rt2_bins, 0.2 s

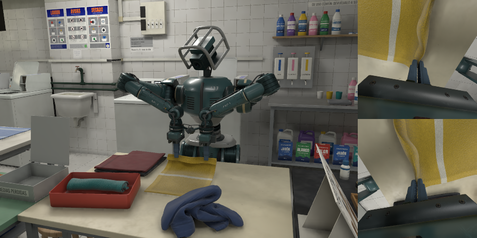R 351 -75 896, 0 0 -100, 100 -2 0, 4. L 349 72 895, 1 1 -100, -100 -1 -1, 4. Base. Camera 1731 385 1397, -93 -30 -22, -30 95 -2

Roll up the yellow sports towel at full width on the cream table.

0 115 129 117 128 142 128 245 114 128 116 127 141 128 247 128 128 128
